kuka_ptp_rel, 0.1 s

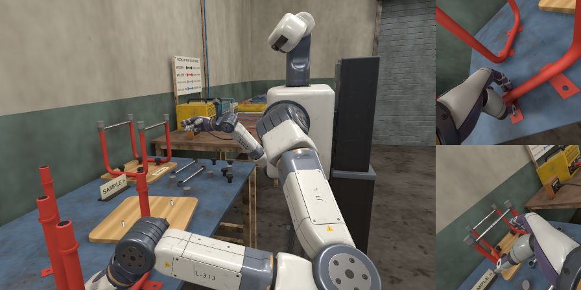R joints 14 23 -10 135 -9 -69 106, 570 -232 980, 85 46 -25, 49 -86 11, 96, tips 15 -12 123, 21 106 124, 4 106 125, -13 107 122, -28 104 102. L joints -36 46 43 113 60 -65 -4, 366 539 737, 0 0 -100, -100 -9 0, 36, tips 15 -21 124, 24 -72 126, 6 -73 125, -10 -40 66, -21 -39 59. Torso joints 570. Base. Camera -2 869 1201, 33 -91 -25, -94 -33 -4

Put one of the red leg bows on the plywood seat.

L: GRIP(27.3)
L: SET_index({index_x 0.0, index_y 1.0, index_z 0.9})
